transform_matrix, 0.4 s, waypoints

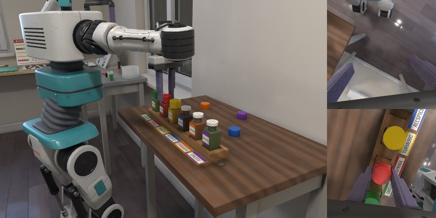R 274 -323 114, 0 1 -100, -98 20 0, 42. L 315 140 358, 0 0 -100, -30 95 0, 128. Base. Camera -468 -1007 412, 69 65 -33, 68 -73 -2
right matrix: -0.198 -0.980 0.002 0.274 -0.980 0.198 0.005 -0.323 -0.005 -0.001 -1.000 0.114; gripper: 0.042
left matrix: -0.954 -0.300 -0.001 0.315 -0.300 0.954 0.000 0.140 0.001 0.000 -1.000 0.358; gripper: 0.128
base: 0.000 0.000 0.000

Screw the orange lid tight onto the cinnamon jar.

right matrix: -0.204 -0.979 -0.004 0.273 -0.979 0.204 0.005 -0.323 -0.004 0.005 -1.000 0.114; gripper: 0.060
left matrix: -0.954 -0.300 -0.001 0.315 -0.300 0.954 0.000 0.140 0.001 0.000 -1.000 0.359
